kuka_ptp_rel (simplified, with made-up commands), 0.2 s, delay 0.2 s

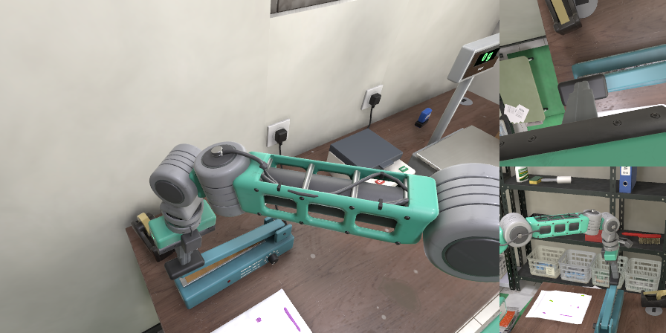R joints -39 56 1 47 1 67 37, 591 435 914, 12 9 -99, 3 -100 -9, 0. Torso joints 495. Camera 229 495 1503, 62 -38 -69, -52 -86 1

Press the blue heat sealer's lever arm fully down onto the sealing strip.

PTP_REL {A1 -0.13, A2 0.92, A3 0.27, A4 -0.35, A5 0.03, A6 -0.82, A7 0.10}
GRIP(0.3)
